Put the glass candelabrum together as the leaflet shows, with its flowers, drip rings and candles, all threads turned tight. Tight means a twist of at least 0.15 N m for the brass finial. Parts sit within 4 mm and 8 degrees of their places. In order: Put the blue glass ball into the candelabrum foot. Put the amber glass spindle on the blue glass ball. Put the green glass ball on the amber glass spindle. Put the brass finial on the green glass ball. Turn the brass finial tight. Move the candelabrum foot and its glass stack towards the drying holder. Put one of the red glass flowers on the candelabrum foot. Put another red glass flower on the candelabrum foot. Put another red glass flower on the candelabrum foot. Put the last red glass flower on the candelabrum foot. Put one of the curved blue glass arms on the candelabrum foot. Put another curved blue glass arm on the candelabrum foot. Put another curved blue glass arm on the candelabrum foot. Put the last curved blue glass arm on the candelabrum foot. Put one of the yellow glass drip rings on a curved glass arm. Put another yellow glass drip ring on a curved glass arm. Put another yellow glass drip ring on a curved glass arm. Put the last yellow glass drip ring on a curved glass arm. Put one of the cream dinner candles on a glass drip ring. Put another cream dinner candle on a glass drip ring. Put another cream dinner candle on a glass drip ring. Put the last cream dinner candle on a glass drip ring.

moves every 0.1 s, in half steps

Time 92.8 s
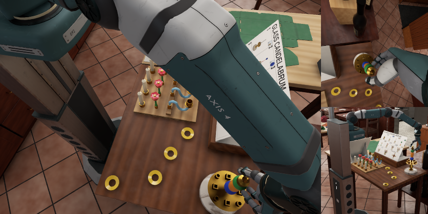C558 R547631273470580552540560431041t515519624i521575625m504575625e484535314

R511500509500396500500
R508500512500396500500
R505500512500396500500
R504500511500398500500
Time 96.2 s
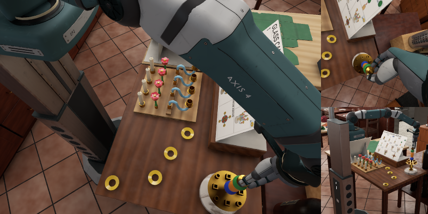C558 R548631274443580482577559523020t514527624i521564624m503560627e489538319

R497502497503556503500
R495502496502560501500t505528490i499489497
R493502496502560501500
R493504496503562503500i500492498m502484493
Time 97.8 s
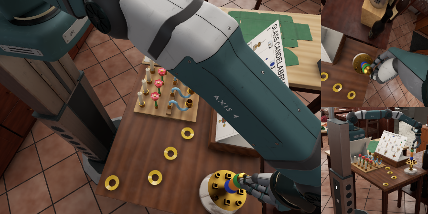C558 R547631272453580536564559451004t509535622i521562624m504546623e486540315

Rt507502500i500499500m500506502
Rt506494501i500505500m500514502
R501506506t506488502i500509501m500527504
R501504506502502501500t506487502i500509501m500522502
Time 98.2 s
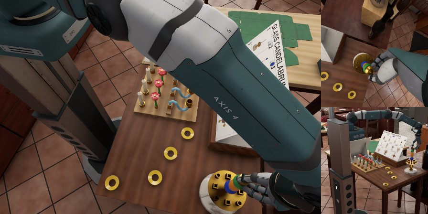C558 R547632273452580536564560452026t512526624i521569625m504565626e486540315

Rt507490501i500507501m500513500
R502500501500500500500t503495500i500502500m500504499
R498500499t500499500
R498500499500498500500t499501500
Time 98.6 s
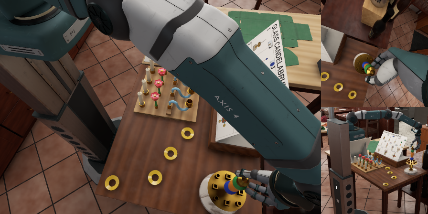C558 R547632273452580537563560452038t516520624i521573625m504573625e486541315

R502498501500484500500
R502500504500468500500
R502500507500448500500
R504500508500432500500
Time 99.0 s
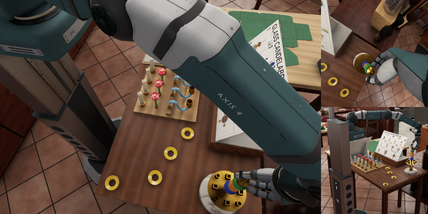C558 R547632273444580521575560472037t515521624i521573625m504573625e487542316

R504500508500420500500
R501500511500416500500
R500500510500422500500
R498498509500432500500
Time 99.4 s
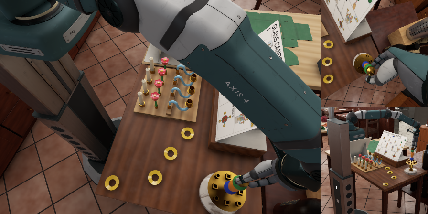C558 R548632274442580486578560518037t515521624i521573625m504573625e488540319

R499500507500450500500
R499500504500466500500t500505500i500496500m500495500
R500500503500482500500
R500500500t500505500i500495500m500495500
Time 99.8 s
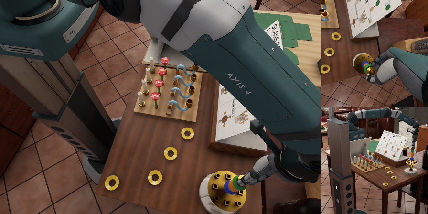C558 R548632274446580473572560535029t515525624i521569625m504568625e489537320

Rt500504500i500495500m500495500
Rt500499500i501500500m500495500
Rt500501500i500499500m500499500
Rt500511497i500493498m500497498
Rt501521494i499487496m500495497
R498500499t502521494i499486496m500493497
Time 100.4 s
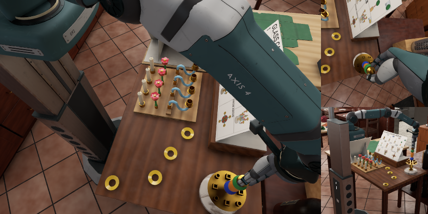C558 R548632274446580473572560535024t515527624i521567625m504566625e489537320

R500500497500514500500
R501500496502532501500t502522493i499486496m501492497
R501500493502546501500t503525491i499484495m501490496
R502500491500554500500t505527490i499483494
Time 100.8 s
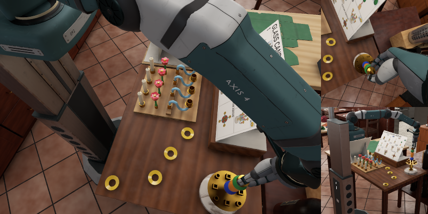C558 R548632274441580488578560516023t512528624i522566625m504566625e489540319

R500500490500558500500m500489496
R500498490500560500500t508527491i498483495
R499500492500560500500t509526491m500489495
R499500492500560500500
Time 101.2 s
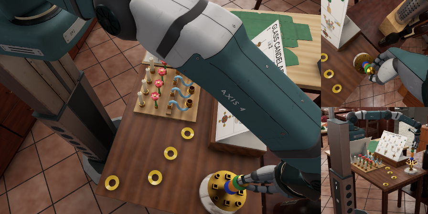C558 R548632274441580514578560481021t509529623i522565625m504565626e487542317

R496500492500560500500t512526491
R496500492500556500500
R495500493500546500500t515526491
R497500495500534500500t517526491
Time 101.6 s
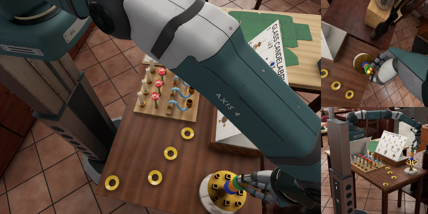C558 R548632273451580534566560455020t506530623i523564625m503566625e486541316

R498500496502520501500t519526491
hold
Rt521526490
hold
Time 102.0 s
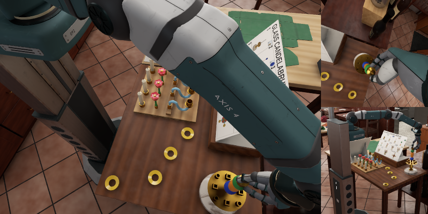C558 R548632273452580536564560452020t506530623i523564625m503566625e486541315

R497500497500502500500t515522493i498488496m501491496
Rt507508499i499495499m500496499
R500500497t500499500i500501500m500501500
Rt500496500i499503500m500503500
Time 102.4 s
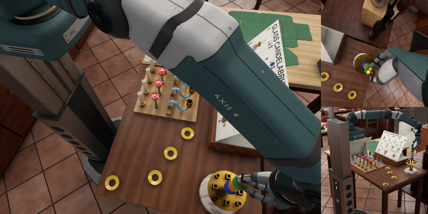C558 R548632273452580536564560451022t505529623i524565625m504566626e486540315

Rt500495500i499505500m500505500
R499500502t505490501i499509500m500508500
Rt508492501i499510500
Ri499505500
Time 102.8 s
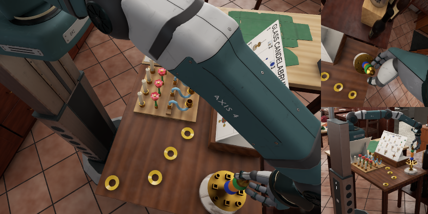C558 R547632273452580537563560451040t511520624i522575625m504574626e486540315

Rt505499501i499500500
hold
hold
R505480497t501500500
R509456492
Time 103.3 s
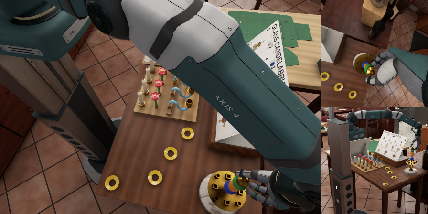C558 R548630273452580537563560451040t514519624i522574625m504575626e486540315

R509436492
R504430495
R501436498
R500452500
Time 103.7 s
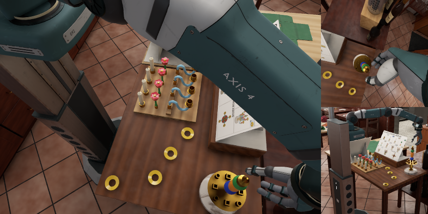C558 R549616272453580536563560451040t515519624i522574625m504575626e485533316

R500476500
hold
R500500500
hold
hold
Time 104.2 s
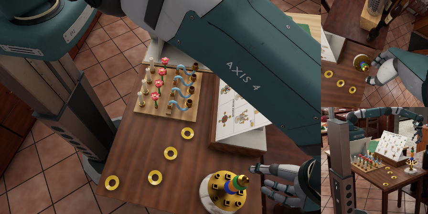C558 R549613272452580537563560451040t515519624i522574625m504575626e485531316

hold
B496500501
B485500501
R497498500 B469500500
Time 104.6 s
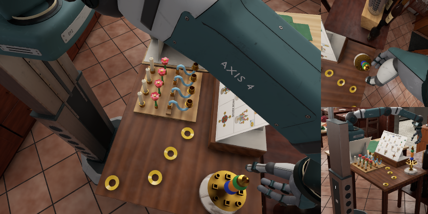C558 R547614273452580537563560452040t515519624i522574625m504575626e483532317

B456500499
B447500499
B444500499
B448500499
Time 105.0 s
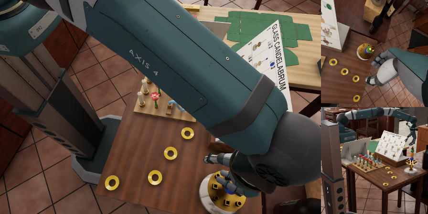C558 R523613278452580537564560451040t515519624i522574625m504575626e462532321

B457500499
B469500500
B484500500
hold
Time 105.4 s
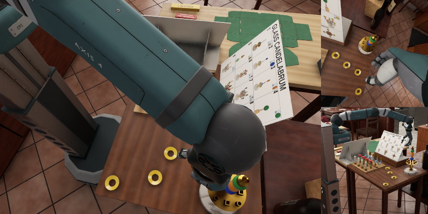C558 R511613280453580537564560451040t515519624i522574625m504575626e448532324

hold
hold
hold
hold
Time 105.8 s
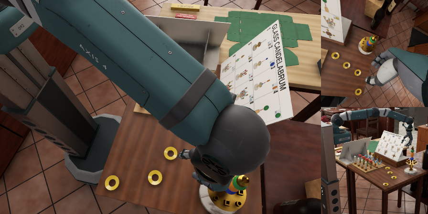C558 R512613280452580537563560451040t515519624i522574625m504575626e448532324

hold
hold
hold
hold
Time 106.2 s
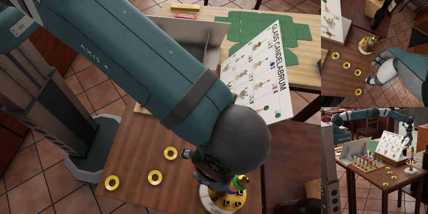C558 R513613280452580537563560451040t515519624i522574625m504575626e448532324

R524500499494498492500t500496500i499504500m500503500
R552502496487496481500t500493500i499507500m500507500
R572506495477494468500
R583506491470492457500
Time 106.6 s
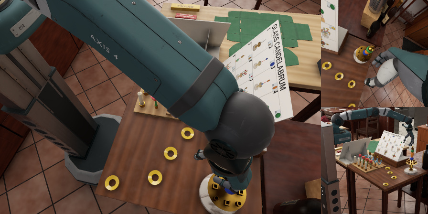C558 R525615278466591525574542447053t515513624i521580625m504581626e450530326

R586506490465492451500
R586510490465494451500
R577516491473494460500
R562522491480496471500
